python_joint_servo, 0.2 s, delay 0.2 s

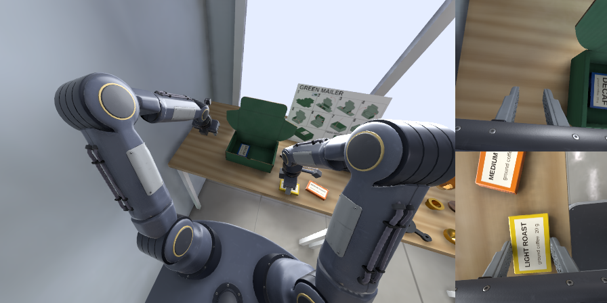R joints -35 43 -24 109 -22 42 125, 422 -143 798, 0 -21 -98, -100 1 0, 54. L joints 0 22 -6 104 -29 29 13, 536 280 900, 43 1 -90, 1 -100 0, 35. Torso joints 440. Base. Camera 44 25 1446, 58 20 -79, 32 -95 0
right.servo_j([-0.611, 0.746, -0.416, 1.910, -0.390, 0.729, 2.173])
right.gripper.move(0.054)
left.servo_j([0.007, 0.386, -0.101, 1.807, -0.510, 0.514, 0.231])
left.gripper.move(0.035)
torso.move(0.440)
base.move(0.000, 0.000, 0.000)

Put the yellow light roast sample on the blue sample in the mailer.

right.servo_j([-0.648, 0.611, -0.393, 1.867, -0.393, 0.914, 2.153])
right.gripper.move(0.052)
left.servo_j([0.007, 0.386, -0.101, 1.808, -0.510, 0.514, 0.231])
